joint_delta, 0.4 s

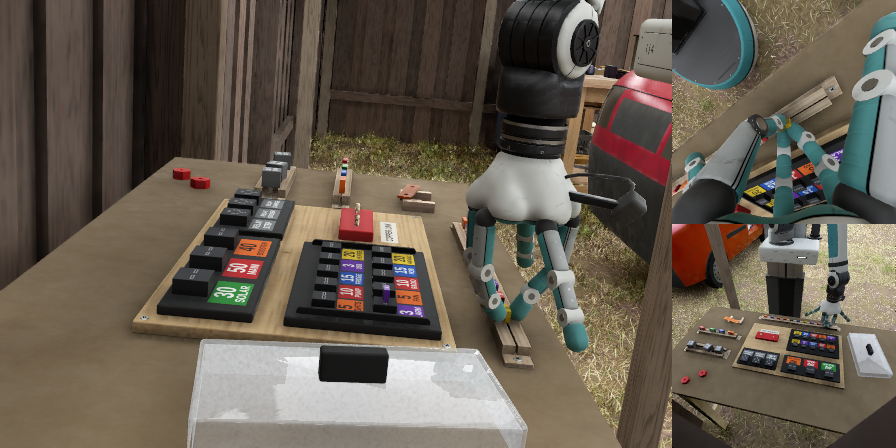R joints -42 44 115 0 21 44, 400 307 891, 0 0 -100, 100 -4 0, 6, tips 0 -9 148, 113 -37 129, 7 9 148, -7 9 148, -112 -36 130. Torso joints 814. Base. Camera 592 1028 1153, -3 -96 -26, -100 0 8

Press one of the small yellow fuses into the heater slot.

R501477509500514499494t500513491i494502505m493490493r508490492l507502506
